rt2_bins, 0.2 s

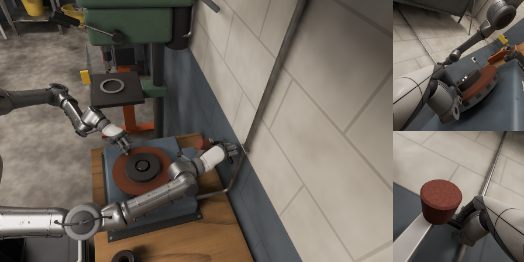R 1008 -168 197, 83 21 -52, 53 0 85, 15, tips 16 35 134, 24 66 136, 7 66 136, -11 67 131. L 612 38 49, 41 -50 -76, -48 59 -65, 0, tips 23 -48 86, 18 -55 135, 6 -47 80, -11 -43 71. Camera 612 -715 998, 27 63 -73, 95 -29 10

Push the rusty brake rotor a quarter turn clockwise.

0 128 128 128 128 128 128 219 128 128 128 128 128 128 128 128 128 128 128 128 135 131 128 128 128 128 255 128 128 128 128 129 127 128 128 128 128 128 128
